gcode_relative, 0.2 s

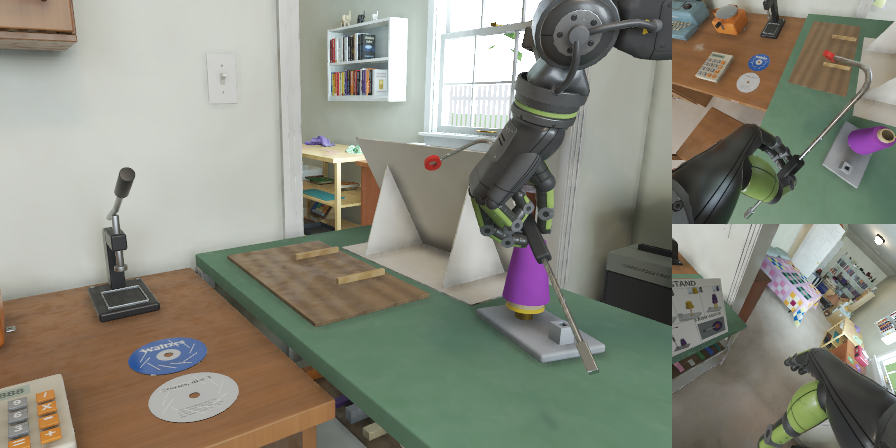R 480 -127 471, 0 0 -100, 100 0 0, 96, tips 15 -12 123, 21 106 124, 4 106 125, -13 107 122, -28 104 102. L 307 622 213, -21 -50 -84, -79 -42 45, 12, tips 15 -32 124, 24 -58 126, 7 -59 126, -10 -43 56, -22 -42 51. Base. Camera 79 1179 361, 67 -70 -24, -72 -69 -1

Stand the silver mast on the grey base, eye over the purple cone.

T1 G91 G1 X1.9 Y-0.1 Z-0.7
T2 G91 G1 X1.6 Y-0.1 Z-0.4 A0.0 B0.0 C0.0 S0.0
M100 (base) -0.6 -0.1 0.0
